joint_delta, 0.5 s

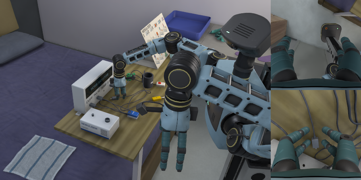R joints 94 54 -116 74 99 -71 -89, 527 -389 27, -3 -1 -100, -28 96 0, 27, tips 19 -22 131, 19 22 131, -19 22 131, -19 -22 131. L joints 17 138 11 101 -36 104 -74, 322 349 437, 0 0 -100, 0 -100 0, 112, tips 19 66 131, 19 -66 131, -19 -66 131, -19 66 131. Torso joints 684. Base. Camera 404 812 932, 2 -81 -58, -100 -6 4

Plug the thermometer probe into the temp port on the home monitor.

R485500499500493519506501t500500500i500500500m500500500r500500500 B500500500
